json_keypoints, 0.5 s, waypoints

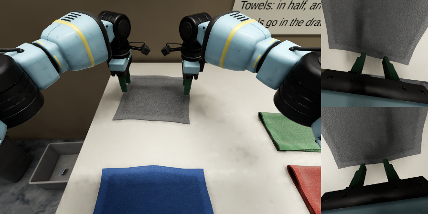R 676 -97 859, -1 1 -100, 100 -6 -1, 45. L 690 132 860, 0 0 -100, -100 7 0, 44. Base. Head 0 46. Camera 223 0 1218, 70 0 -72, 0 -100 0
{"right": {"points": [677.3, -98.3, 978.5, 643.5, -95.4, 858.9, 708.5, -99.3, 858.2]}, "left": {"points": [690.5, 132.1, 979.9, 658.6, 134.4, 859.9, 722.1, 130.2, 859.9]}, "base": [0.0, 0.0, 0.000], "head": [0.000, 0.801]}

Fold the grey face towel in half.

{"right": {"points": [681.7, -98.7, 973.9, 648.3, -95.7, 854.2, 713.2, -99.9, 853.6]}, "left": {"points": [695.6, 130.4, 975.1, 664.3, 133.6, 855.0, 727.8, 128.6, 855.2]}, "base": [0.1, 0.0, 0.000]}
